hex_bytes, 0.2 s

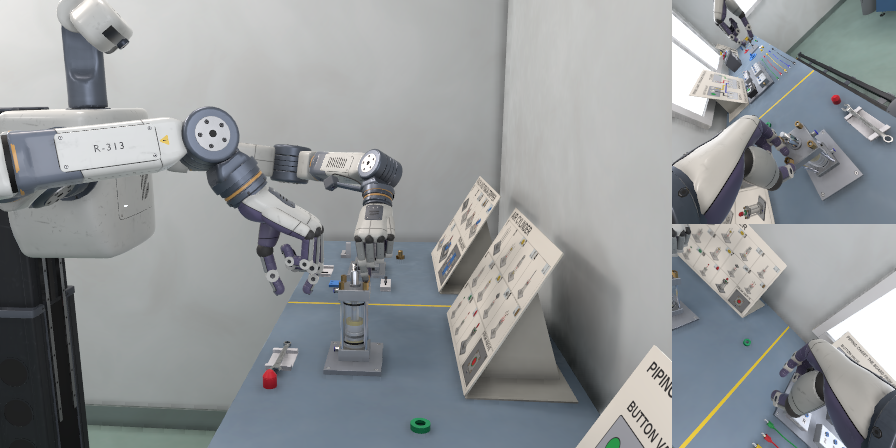R -59 244 784, 0 100 0, 100 0 9, 12, tips 15 28 124, 16 66 126, 7 44 74, -10 40 66, -22 39 60. L 57 342 1164, 0 100 -1, 18 1 98, 5, tips 15 -32 124, 16 -60 125, 7 -45 63, -10 -41 57, -22 -41 51. Base. Camera 517, 0 20 98, 100 1 0

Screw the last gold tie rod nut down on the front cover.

800800800800800800DFF8008008008008008008008008008008008008008008008008057FD7FA7FF400EFB80080080080C7FB7FF80080080D800800800800800800800800800
